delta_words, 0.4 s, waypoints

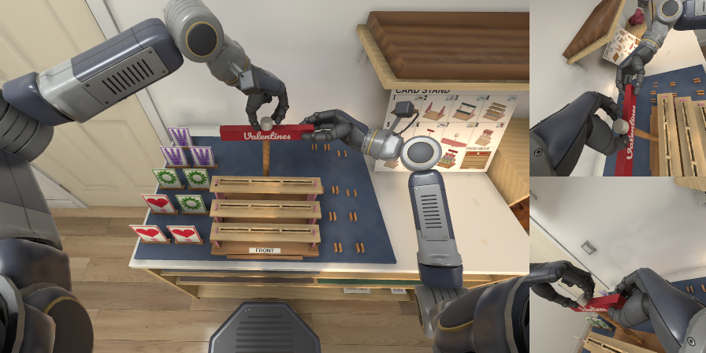R 98 377 401, -97 26 -2, -2 1 100, 18, tips 15 31 124, 21 63 126, 4 64 125, -12 64 122, -27 66 109. L 4 345 399, 0 100 0, -84 0 -54, 36, tips 16 -21 124, 23 -72 125, 6 -72 126, -9 -40 63, -22 -40 57. Base. Head 0 54. Camera 683, 0 82 58, 100 0 0

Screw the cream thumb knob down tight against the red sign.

R right 0 close 1t500500500i500500500m500500500r500500500l500500500 L right 1 ccw 45 close 6t499496500i500504500m500505500r499500503l501501503 B500500500
